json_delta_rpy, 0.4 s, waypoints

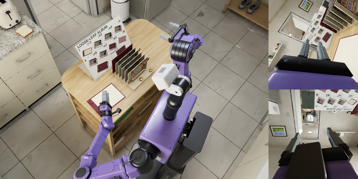R 300 -540 391, 94 -24 -23, 20 96 -20, 94. L 470 -52 180, 55 -83 8, -17 -21 -96, 30. Base. Camera 19 495 1453, 21 -45 -87, -88 -47 3

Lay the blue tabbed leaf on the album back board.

{"right": {"position": {"x": 0.1, "y": 0.0, "z": -0.2}}, "left": {"position": {"x": -63.9, "y": -57.3, "z": 31.9}, "rotation": {"roll": -12.6, "pitch": -26.2, "yaw": 10.2}}, "base": {"forward": 0.1, "left": 0.0, "turn_left": 0.0}}
